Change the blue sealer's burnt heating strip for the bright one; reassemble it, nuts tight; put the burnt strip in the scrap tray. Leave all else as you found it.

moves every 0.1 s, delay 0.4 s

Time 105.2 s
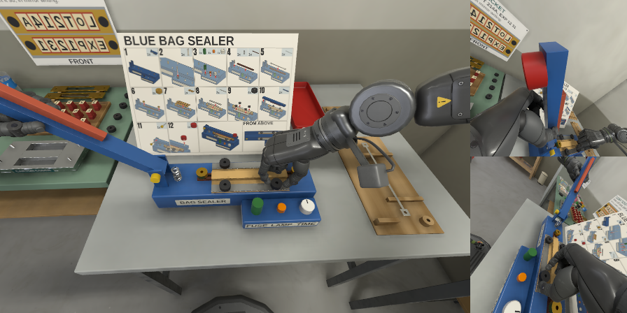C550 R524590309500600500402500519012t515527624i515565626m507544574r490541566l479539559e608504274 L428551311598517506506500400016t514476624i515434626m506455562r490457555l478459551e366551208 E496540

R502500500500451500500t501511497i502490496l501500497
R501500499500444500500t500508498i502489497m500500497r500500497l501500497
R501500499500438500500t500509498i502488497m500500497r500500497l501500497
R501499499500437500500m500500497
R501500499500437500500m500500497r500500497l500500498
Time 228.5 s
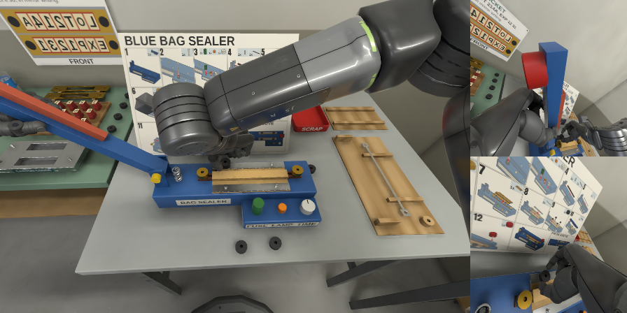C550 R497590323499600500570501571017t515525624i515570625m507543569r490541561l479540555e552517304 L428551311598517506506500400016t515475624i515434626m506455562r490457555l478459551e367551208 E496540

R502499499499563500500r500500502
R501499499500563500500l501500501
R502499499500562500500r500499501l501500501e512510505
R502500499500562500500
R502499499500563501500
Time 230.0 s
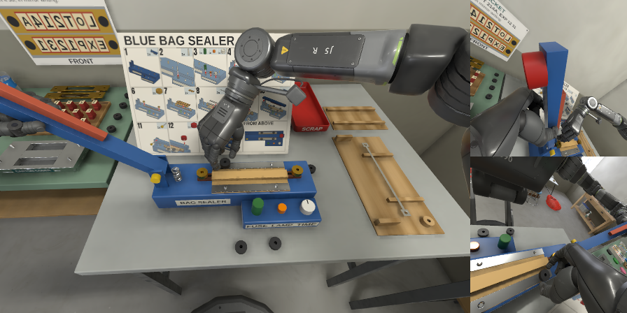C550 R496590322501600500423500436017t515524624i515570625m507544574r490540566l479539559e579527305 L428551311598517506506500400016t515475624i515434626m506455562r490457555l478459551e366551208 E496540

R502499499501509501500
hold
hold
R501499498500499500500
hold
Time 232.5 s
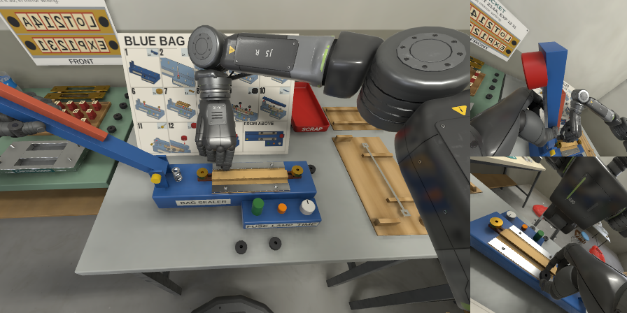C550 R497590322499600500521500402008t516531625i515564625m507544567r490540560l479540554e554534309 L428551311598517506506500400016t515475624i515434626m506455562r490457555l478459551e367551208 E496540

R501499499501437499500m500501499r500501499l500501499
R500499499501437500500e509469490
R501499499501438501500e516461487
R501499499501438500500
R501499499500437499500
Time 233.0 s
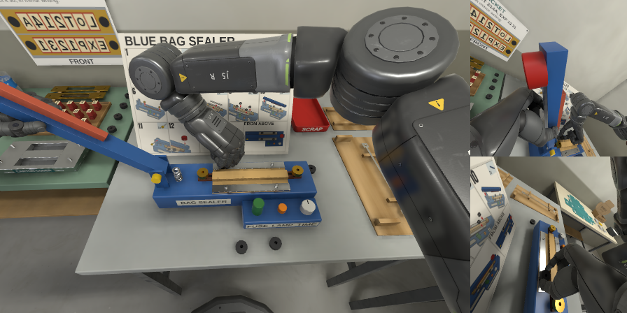C550 R497590322499600499597500477008t516531625i516564625m507544563r490541557l478541551e544528306 L428551311598517506506500400016t515475624i515434626m506455562r490457555l478459551e367551208 E496540

R501499499500438500500e546499500
R501499499500438500500
R501499499500438500500
R501499499501438500500
R501499499501441501500e556516491
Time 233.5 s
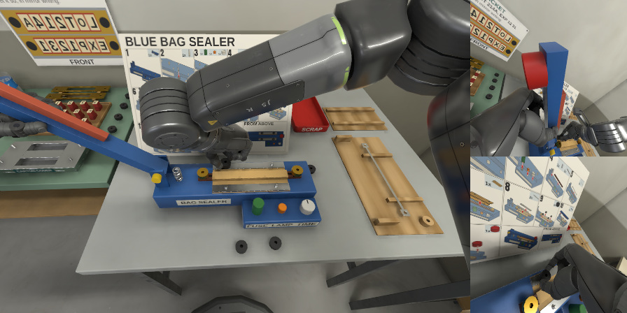C550 R496591323500600500553500585009t515531624i516564625m507545563r490542556l478542551e561515303 L428551312598517506506500400016t515475624i515434626m506455562r490457555l478459551e367551209 E496540

R501499499500448501500
R501499499500454501500
R501499500500465501500
R501499500501481501500
hold
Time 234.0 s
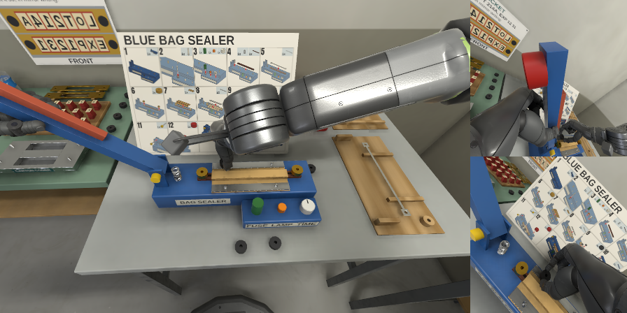C550 R496590322500600500459500591009t515530624i516564625m507545563r490542556l478542551e584520301 L428551311598517506506500400016t515475624i515434626m506455562r490457555l478459551e366551208 E496540

hold
R501498500t500509498i501492498r499501500
R501498500500503500500t500503499i500497499r500501500
R501498499499519500500t500499500i500501500r500499500
R501498499499536500500t500499500i500501500r500499500
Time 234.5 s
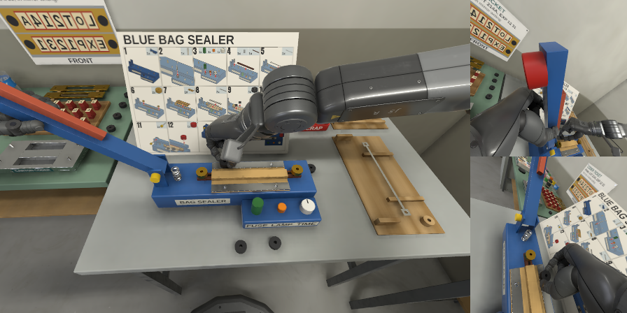C550 R496590322500600500419499559009t515530624i516564625m507545563r490542556l478542551e593525298 L428551311598517506506500400016t515475624i515434626m506455562r490457555l478459551e366551208 E496540

R501499499500547500500t500498500i500502500
R501499499500555499500i500502500
R500499500500559500500t501495500i500504500m500500501r500500501l500500501
R500499500500562500500m500499505r500500503l500498504
R501499499500564500500t501497500i500502500m500498507r500499503l500499503e439494506
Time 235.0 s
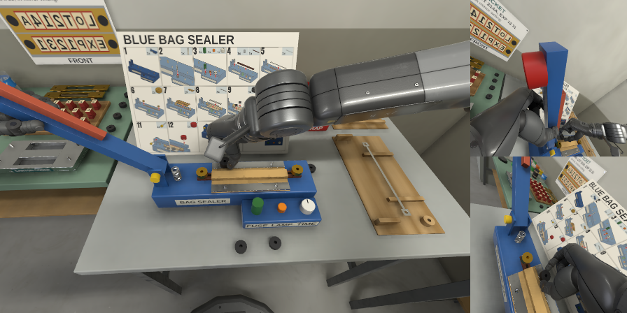C550 R496590322500600499437500578012t514529625i516565625m507545563r490542556l478542551e590523299 L428551311598517506506500400016t515475624i515434626m506455562r490457555l478459551e366551208 E496540

R501499498499563499500m499498508r500499507l501498505
R502500498499563499500m499500506r500499505l501500503
R502501498499563499500m500500502r500500504l500500503e455503498
R501500499500563500500m500500502r500500502l500500502e466513503
R500498500500562500500m500500502r500500502e479529508
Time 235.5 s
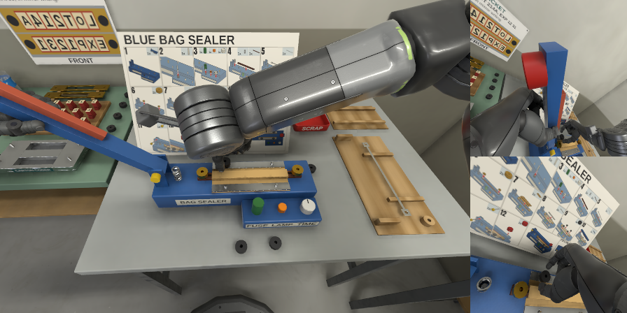C550 R496590323499600500536500593018t515524625i515570625m507544567r490541559l478540554e564518304 L428551311598517506506500400016t515475624i515434626m506455562r490457555l478459551e367551208 E496540

R502500499499562500500
R502500499499562500500r500500501l501500501e491517504
R501498499500562500500
R501499499501561500500
R502500499500561500500e518504504
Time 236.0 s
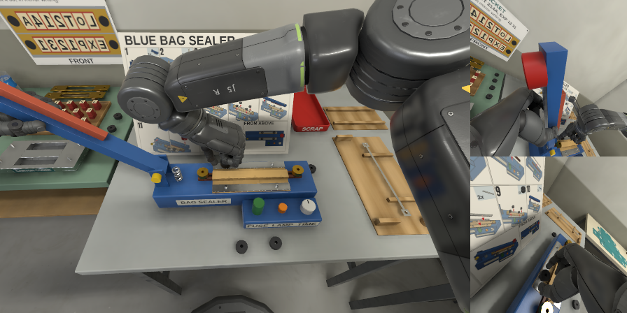C550 R497590322500600500600500496018t515524625i516570625m506543574r490540565l478540558e544527306 L428551311598517506506500400016t515475624i515434626m506455562r490457555l478459551e367551208 E496540

R502499500500563501500
R502498500500563501500i499500500
R502499498500562501500
R501499498500562500500
R501498499500562500500
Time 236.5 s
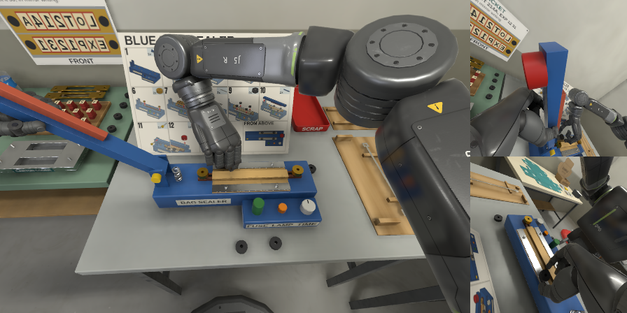C550 R496590322500600500540500409018t515524625i516570625m506543574r490541566l479540559e551530308 L428551311598517506506500400016t515475624i515434626m506455562r490457555l478459551e367551208 E496540

R501498499500562501500
R501498498501562501500
R501499498501562501500
R500499497501562501500
R500498497501553501500
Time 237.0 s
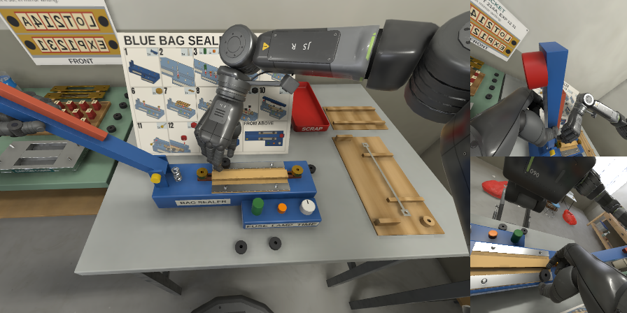C550 R496590322501600500444500417018t515524625i515570625m506543574r490541566l479540559e571527306 L428551311598517506506500400016t515475624i515434626m506455562r490457555l478459551e366551208 E496540

R501497498501530501500
R502498499501510501500
hold
hold
R501499498
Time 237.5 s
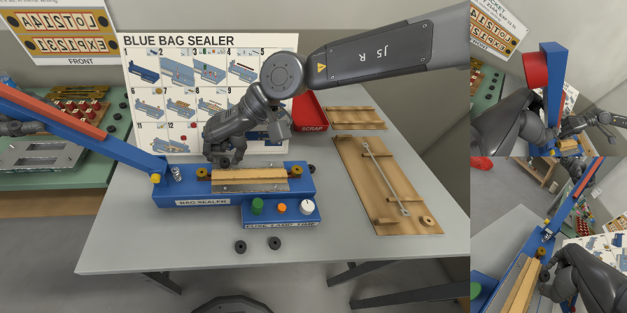C550 R496590322501600499401501515018t515524625i515570625m506543574r490540566l479540559e581503292 L428551311598517506506500400016t515475624i515434626m506455562r490457555l478459551e366551208 E496540

Rt500502500i500498500
Rt500506500i500495500
R501500499i500495500
Rt499505500i500494500
R501500499500498500500t499500500i500494500
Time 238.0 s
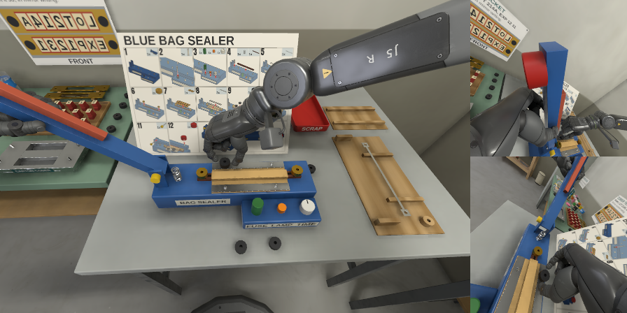C550 R496590322500600500402500519018t515524625i515570625m506543574r490540566l479540559e582503291 L428551311598517506506500400016t515475624i515434626m506455562r490457555l478459551e366551208 E496540

R500500499500480500500t500504499i501496499
R501500500500456500500t501509497i501493497m500500498r500500498l500500499e515553528
R503500502500442500500t502514496i502491497m500500497r500500497l500500497
R502499501500437500500m500500497
R501499499501437500500t499510497i502489497m500500497r500500497
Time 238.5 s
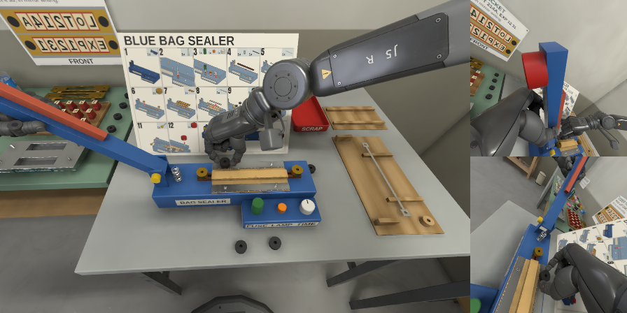C550 R496590322500600500402500517011t515528625i515565626m506543574r490540566l479540559e582503291 L428551311598517506506500400016t515475624i515434626m506455562r490457555l478459551e366551208 E496540

R500499499500437500500t498508498m500500497r500500497l501501498
R500499499500437500500m500500497l501501498
R501499499500437500500m500500497r500500497l501501498
R501499499501437499500i501489497m500500497l500500498e446504502
R501499499501437499500m500500497r500501497l500500498
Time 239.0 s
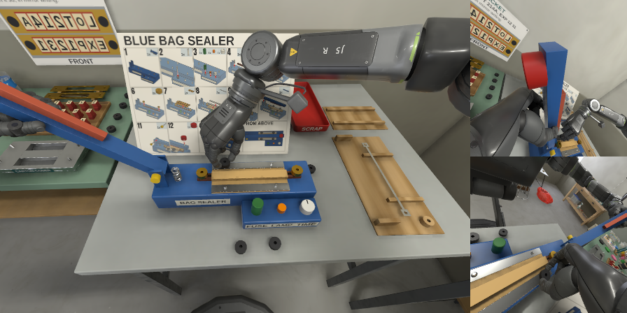C550 R496590322500600501437500423008t517531624i516564625m506544570r490540562l479540556e572529307 L428551311598517506506500400016t515475624i515434626m506455562r490457555l478459551e366551208 E496540

R501499499501437499500
R501499499501436499500m500501497l500501498
R500499499501437499500t499510497r499501498e478487493
R500499499501438499500
R501499499501438499500e501490497
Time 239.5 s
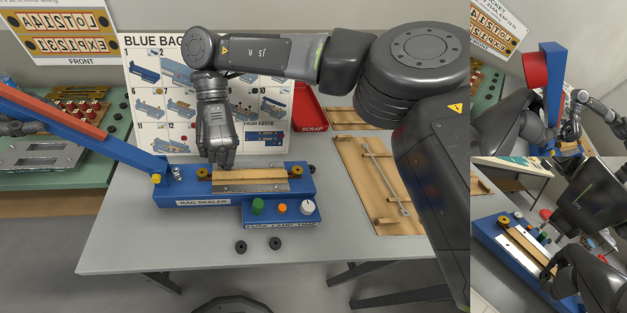C550 R497590322499600500542500409008t516530624i515564625m506544566r490541558l479541553e548532308 L428551311598517506506500400016t515475624i515434626m506455562r490457555l478459551e367551208 E496540

R500499499501436500500e507481495
R500499499501436500500e509460486
R501499499501438500500e514458484
R501499499500438500500e529479493
R501499499500438500500
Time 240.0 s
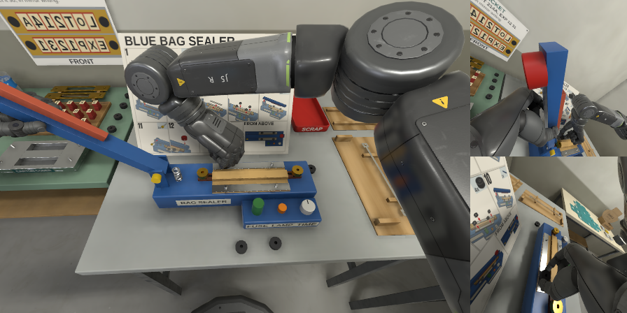C550 R497590322499600499600501499009t516530624i515563625m506545563r490542556l478542551e546525306 L428551311598517506506500400016t515475624i515434626m506455562r490457555l478459551e367551208 E496540

R501499499500438500500
R501499498501438500500
R501499498501438500500
R501499499500438500500
R501499499500443501500e551516491
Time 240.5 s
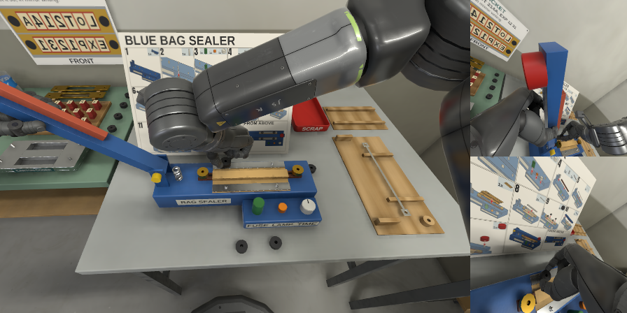C550 R497590323500600499554501584009t516530624i515563625m506545563r490542556l478542551e558514302 L428551311598517506506500400016t515475624i515434626m506455562r490457555l478459551e367551208 E496540

R502499499500451501500
R501499499500458501500
R501499500500474501500
R501499500500490501500
R501499500
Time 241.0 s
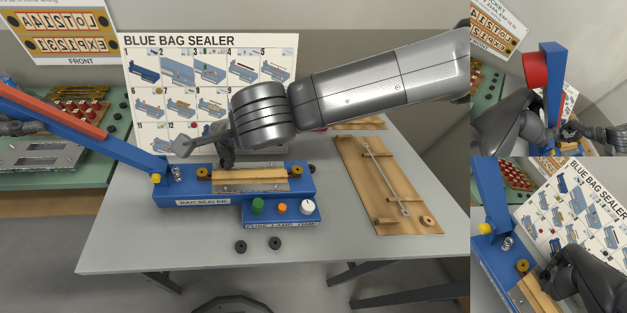C550 R496590322501600500450500587009t516530624i515564625m506545563r490542556l478542551e585519300 L428551311598517506506500400016t515475624i515434626m506455562r490457555l478459551e366551208 E496540

R501499500500500500500
hold
hold
Rt499507498i501491497r500501500
R501498499500503500500t500503499i501497499
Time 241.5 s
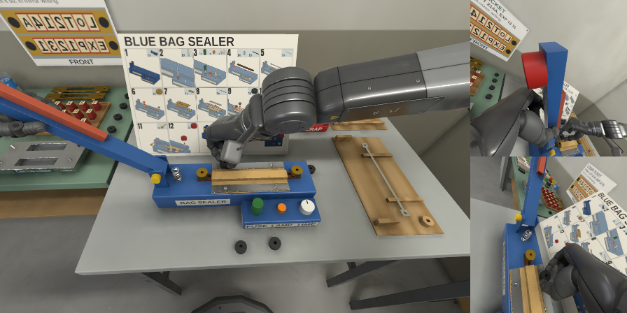C550 R496590322500600500420500560009t516530624i515564625m506545563r490542556l478542551e593523298 L428551311598517506506500400016t515475624i515434626m506455562r490457555l478459551e366551208 E496540

R501498499499518500500t500499500i500501500r500499500e493498503
R501498499499534500500t500499500i500501500r500499500
R501499499500544500500t500498500i500502500
R500499499500553500500t501498500i500502500
R500499499500559500500t501497500i500503500e442483509
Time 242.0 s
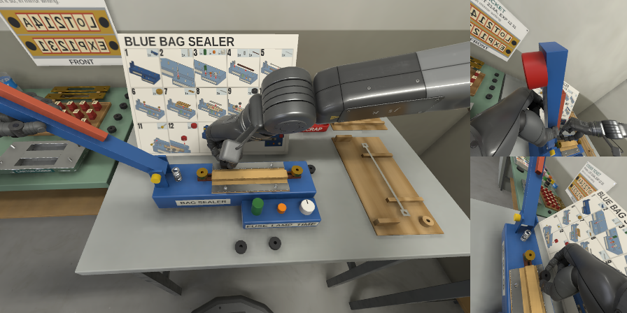C550 R496590322500600500422500563010t516529624i515564625m506545563r490542556l478542551e593523298 L428551311598517506506500400016t515475624i515434626m506455562r490457555l478459551e366551208 E496540

R501499500500562500500t500498500m500500501
R501499500500563499500t500498500m500499505r500499502l501498503
R501499499499563499500t499498500i500501500m500498507r500499506l501498505
R501499498499563500500m500499507r500499505l500499504e450505502
R502500498499562500500m500500503l500499502e457504499
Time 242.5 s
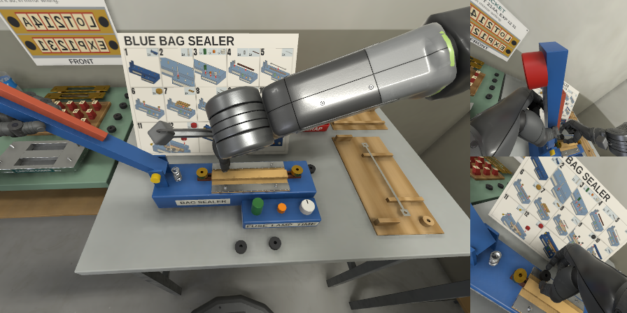C550 R496590322499600500501500600015t516526624i515568625m506545563r490541556l478542551e575517302 L428551311598517506506500400016t515475624i515434626m506455562r490457555l478459551e366551208 E496540

R501500499500562500500m500500502r500501504l500500502e468519505
R501499499500562500500m500500502e479535511
R502500499499562500500
R502500500499562500500m500500502r500500502l500500502e490517504
R501499499500561500500m500501502
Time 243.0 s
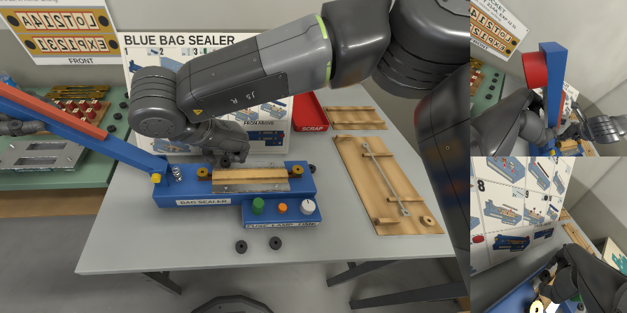C550 R497590322499600500591501542017t515524624i515570625m507543571r490540562l478539556e550517303 L428551311598517506506500400016t515475624i515434626m506455562r490457555l478459551e367551208 E496540

R501499499500562500500r500499501
R502499499500562500500l501500501
R502499500500563500500
R501499499500563501500
R501499499500563501500
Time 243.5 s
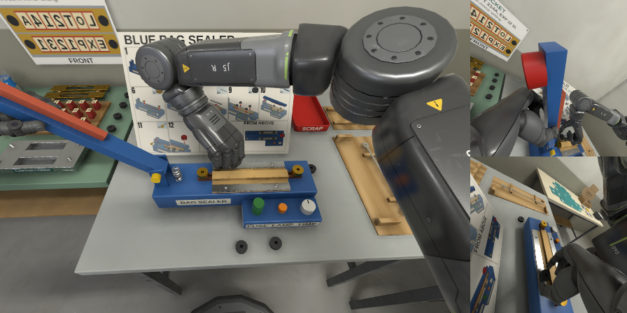C550 R496590322500600500578500437018t515524624i515570625m507543573r490541566l478539559e544529306 L428551311598517506506500400016t515475624i515434626m506455562r490457555l478459551e367551208 E496540

R502499499500563501500
R502499499500562501500
R501499498500562501500
R501498498501562501500e546473479 Le500500502
R501498498501561501500
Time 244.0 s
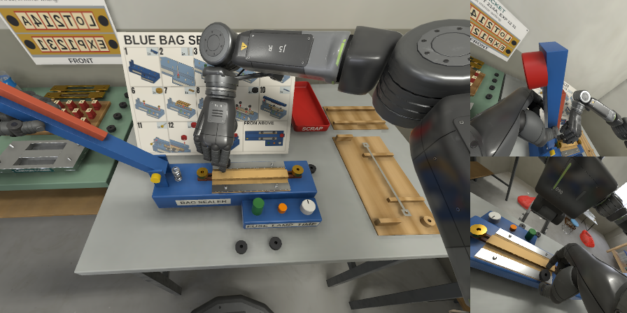C550 R496590322500600500476500403018t515524624i515570625m507544574r490540566l479539559e561532309 L428551311598517506506500400016t515475624i515434626m506455562r490457555l478459551e367551208 E496540

R500498498501558501500
R500499497500552501500e492440469
R500498498501535501500
R502498499501515501500
hold
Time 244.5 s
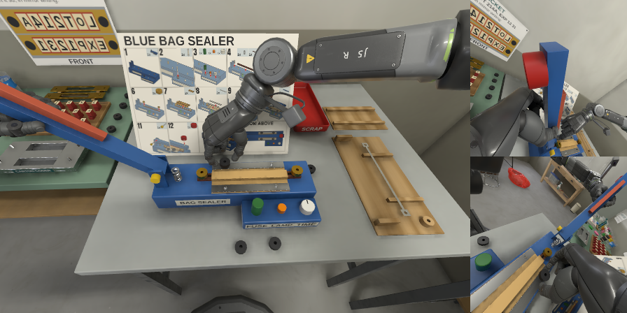C550 R496590323501600499401501487018t515524624i515570625m507544574r490540566l479539559e586516298 L428551311598517506506500400016t515475624i515434626m506455562r490457555l478459551e366551208 E496540

hold
hold
hold
hold
R500498498
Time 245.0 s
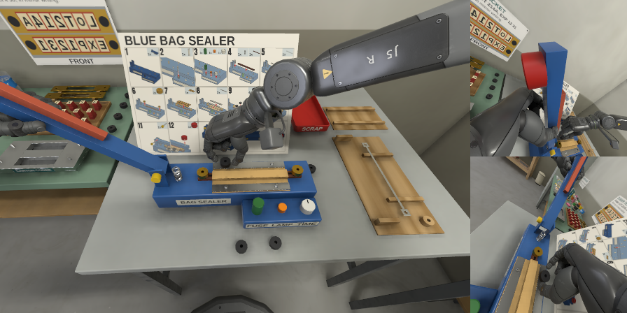C550 R496590323499600500402499519018t515524624i515570625m507544574r490540566l479539559e582503291 L428551311598517506506500400016t515475624i515434626m506455562r490457555l478459551e366551208 E496540

hold
hold
hold
R501500498t500503501i500496500
R501500499500501500500i500495500
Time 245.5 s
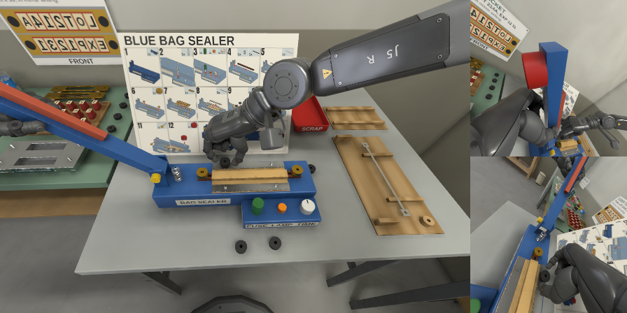C550 R496590322500600500402500518018t515524624i515570625m507544574r490540566l479539559e582503291 L428551311598517506506500400016t515475624i515434626m506455562r490457555l478459551e366551208 E496540

R501500499t500504500i500495500
R501499499500496500500t500506500i500495500
R501499499500474499500i500495500
R501499500501452499500t500500499i500495500
R502500501500441500500t500505499i500497499
R502500500500438501500t500508497i501493497m500500498r500500498l500500499
R501500499500436500500t500512497i502488496m500500497r500500497l500500497
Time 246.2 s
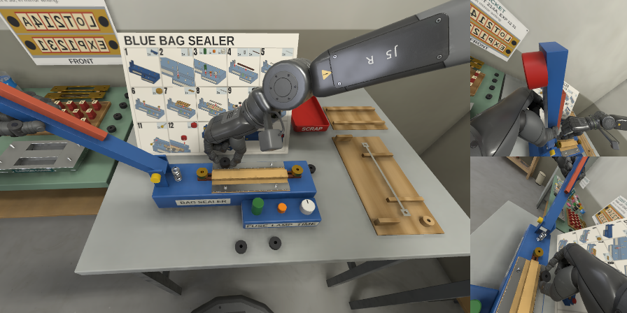C550 R496590322500600500401500513011t515528625i515564626m507544574r490540566l479539559e584508294 L428551311598517506506500400016t515475624i515434626m506455562r490457555l478459551e366551208 E496540

R501499499500436500500m500500497
R501499499500437499500i502487496m500500497r500500497l501500497
R501500499500437499500m500500497r500500497e441508507
R501500499500437499500i502488497m500500497l501501498
R501499499500437499500m500500497r500500497l500500498
